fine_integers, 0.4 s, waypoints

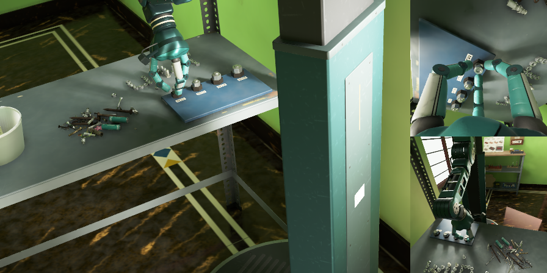R 392 -127 740, 0 0 -100, 84 -54 0, 26, tips 0 -22 152, 19 11 152, -19 11 152. Base. Camera -648 1034 1566, 54 -65 -54, -81 -57 -12
39175,-12750,73976,27529,15102,7,2646,0,-2158,15212,1853,1070,15205,-1871,1080,15215,0,0,0

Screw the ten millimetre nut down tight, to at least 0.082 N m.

39175,-12706,73929,17934,25803,84,2657,0,-2167,15211,1795,1063,15205,-1898,1080,15213,12,0,0
